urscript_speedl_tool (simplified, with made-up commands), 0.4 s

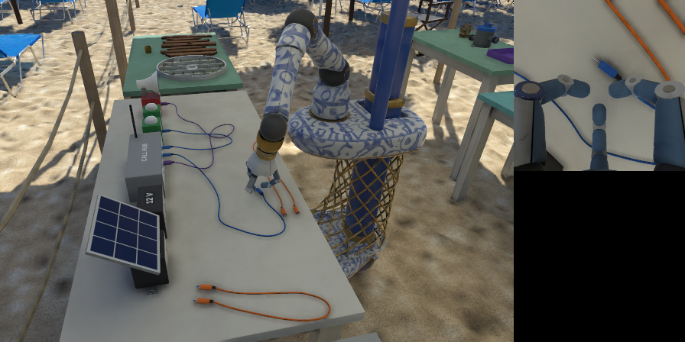R 2 694 983, -18 95 27, 49 32 -81, 25, tips 0 -21 133, 18 10 132, -18 10 132. Base. Camera 735, 0 54 84, 100 -1 0

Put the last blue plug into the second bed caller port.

speedl(in_tool([0.007, 0.024, 0.035, -0.02, 0.02, 0.07]), a=5)
rq_move(210)
set_thumb([0.000, 0.000, 0.000])
set_index([0.000, 0.000, 0.000])
set_middle([0.000, 0.000, 0.000])
set_base([0.000, 0.000, 0.000])
